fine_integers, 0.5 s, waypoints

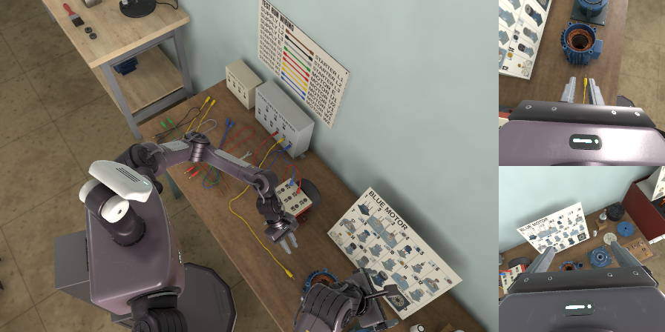R 611 -284 542, 68 0 -73, 0 -100 0, 110. L 497 -15 208, 27 -53 -80, -89 -46 1, 23. Base. Camera 251 -364 1520, 13 47 -87, 96 -26 0
61125,-28385,54156,29209,10,11547,11000,49664,-1521,20848,23086,-14002,7628,2346,0,0,0

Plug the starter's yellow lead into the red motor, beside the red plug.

61129,-28375,54133,29205,12,11557,11000,48979,-5429,5117,22720,-14378,7703,2346,14,-3,-4
